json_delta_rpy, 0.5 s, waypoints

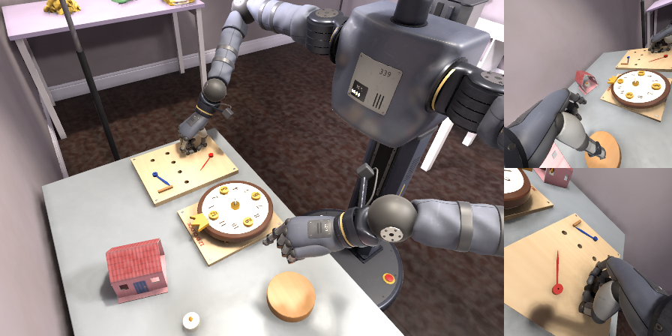R 438 -389 -4, 0 0 -100, 100 3 0, 5, tips 17 31 107, 19 60 108, 6 44 74, -10 40 66, -21 39 59. L 487 161 155, -1 -28 -96, -79 60 -16, 65, tips 15 7 124, 15 -102 125, 6 -44 74, -10 -40 66, -22 -39 59. Base. Camera 787 428 726, -43 -60 -68, -82 57 1

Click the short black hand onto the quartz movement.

{"right": {"position": {"x": 0.1, "y": -0.2, "z": -0.1}, "grip": 0.00, "thumb": {"thumb_x": 2.1, "thumb_y": 18.5, "thumb_z": -11.0}, "index": {"index_x": 3.5, "index_y": -17.2, "index_z": -11.6}, "middle": {"middle_x": 0.0, "middle_y": 0.0, "middle_z": -3.0}, "ring": {"ring_x": 0.0, "ring_y": 0.0, "ring_z": -3.0}, "little": {"little_x": 0.9, "little_y": 0.0, "little_z": -3.4}}, "left": {"position": {"x": 0.2, "y": 0.0, "z": -0.2}, "thumb": {"thumb_x": -0.1, "thumb_y": 0.2, "thumb_z": 0.4}, "index": {"index_x": -0.1, "index_y": -0.1, "index_z": 0.0}, "middle": {"middle_x": 0.0, "middle_y": 0.0, "middle_z": -0.1}, "ring": {"ring_x": -0.1, "ring_y": 0.0, "ring_z": -0.1}, "little": {"little_x": 0.2, "little_y": -0.1, "little_z": 0.0}}}
